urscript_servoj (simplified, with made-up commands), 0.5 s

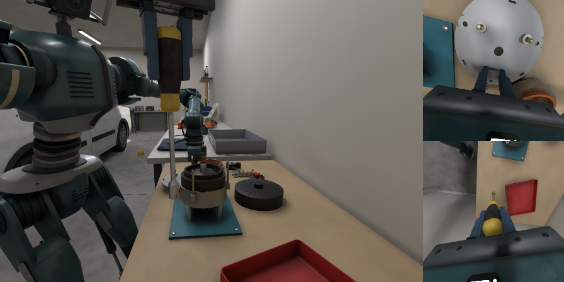R joints 117 49 -97 91 -71 103 -87, 469 -261 364, 0 2 -100, 75 66 1, 29. L joints 73 52 -100 121 -112 76 -87, 349 193 46, 0 1 -100, -34 94 1, 24. Torso joints 401. Base. Camera 588 -521 327, -23 95 -19, 97 24 0
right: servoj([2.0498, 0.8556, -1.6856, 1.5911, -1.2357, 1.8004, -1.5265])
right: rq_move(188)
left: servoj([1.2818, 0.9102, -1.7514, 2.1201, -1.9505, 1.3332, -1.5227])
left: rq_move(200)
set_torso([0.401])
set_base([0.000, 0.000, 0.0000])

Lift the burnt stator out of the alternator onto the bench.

right: rq_move(255)
left: servoj([1.2803, 0.9083, -1.7516, 2.1206, -1.9518, 1.3333, -1.5201])
left: rq_move(173)
set_base([0.000, 0.000, 0.0001])
